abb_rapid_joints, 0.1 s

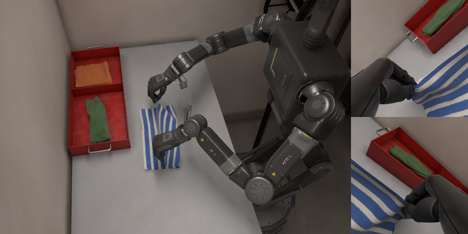R joints 38 34 -43 108 22 -78 44, 519 -170 95, 10 0 -99, 99 5 10, 0, tips 16 46 124, 21 56 127, 5 48 126, -13 47 122, -28 49 109. L joints 43 27 -50 103 20 -79 46, 530 106 97, 10 -1 -99, -99 10 -10, 0, tips 16 -52 122, 24 -56 127, 5 -40 120, -12 -47 121, -28 -49 109. Torso joints 371. Base. Camera 585 825 1234, -9 -61 -79, -99 15 0
T_ROB_R: MoveAbsJ [37.7,34.4,-42.9,107.7,22.0,-78.4,43.7], vmax, fine, tool0;
T_ROB_R: g_MoveTo 0.0;
T_ROB_R: Set_thumb [15.6,46.0,123.6];
T_ROB_R: Set_index [21.3,55.5,127.0];
T_ROB_R: Set_middle [4.8,48.1,125.8];
T_ROB_R: Set_ring [-12.8,47.0,121.8];
T_ROB_R: Set_little [-27.6,48.8,109.4];
T_ROB_L: MoveAbsJ [43.5,27.4,-50.0,103.2,20.3,-79.1,45.9], vmax, fine, tool0;
T_ROB_L: g_MoveTo 0.0;
T_ROB_L: Set_thumb [15.8,-52.0,122.5];
T_ROB_L: Set_index [23.5,-56.1,127.0];
T_ROB_L: Set_middle [5.3,-39.7,120.1];
T_ROB_L: Set_ring [-12.4,-46.9,121.2];
T_ROB_L: Set_little [-28.0,-49.2,109.1];
Set_torso [370.8];
Set_base [0.0,0.0,0.0];

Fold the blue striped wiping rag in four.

T_ROB_R: MoveAbsJ [40.3,31.7,-43.5,99.8,25.0,-78.6,41.1], vmax, fine, tool0;
T_ROB_R: Set_thumb [21.5,83.7,99.7];
T_ROB_R: Set_index [19.0,28.0,113.9];
T_ROB_R: Set_middle [5.0,36.3,118.6];
T_ROB_R: Set_ring [-12.8,46.9,121.8];
T_ROB_R: Set_little [-27.0,48.7,109.3];
T_ROB_L: MoveAbsJ [45.6,24.3,-50.1,94.5,23.7,-78.2,43.1], vmax, fine, tool0;
T_ROB_L: Set_thumb [21.1,-85.7,100.6];
T_ROB_L: Set_index [18.9,-28.7,113.7];
T_ROB_L: Set_middle [4.6,-38.1,119.6];
T_ROB_L: Set_ring [-12.4,-46.7,121.1];
T_ROB_L: Set_little [-27.9,-49.7,109.1];
Set_base [-0.1,0.0,0.0];
